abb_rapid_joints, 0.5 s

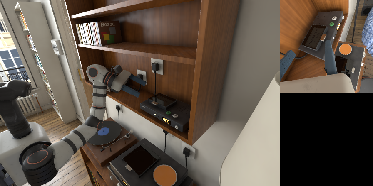R joints 85 -19 77 -68 -110 -156, 486 -244 612, 49 -73 -47, -85 -52 -9, 96. Torso joints 790. Camera 130 -689 892, 57 69 -44, 75 -66 -7
MoveAbsJ [85.0,-19.2,77.0,-68.1,-110.5,-156.4], vmax, fine, tool0;
g_MoveTo 95.7;
Set_torso [790.2];

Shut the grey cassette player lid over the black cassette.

Stop;
